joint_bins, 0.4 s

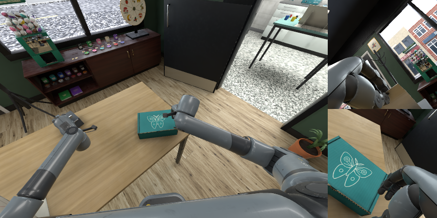R joints 22 43 -48 123 20 -85 60, 492 -109 184, -14 -1 -99, 99 4 -14, 43, tips 17 17 123, 26 77 125, 6 77 125, -15 77 121. L joints -3 40 -11 96 123 59 -81, 574 515 160, 56 60 -57, -38 -43 -82, 0, tips 17 -42 123, 24 -54 124, 6 -55 124, -13 -51 120. Torso joints 786. Base. Head -6 50. Camera 127 -7 735, 63 -6 -77, -10 -100 0

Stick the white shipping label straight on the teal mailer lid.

128 128 128 127 128 128 128 116 128 128 128 128 128 128 128 128 128 128 128 128 124 131 132 139 135 130 120 0 128 128 128 128 128 128 128 128 128 128 128 128 128 128 128 128 128 128
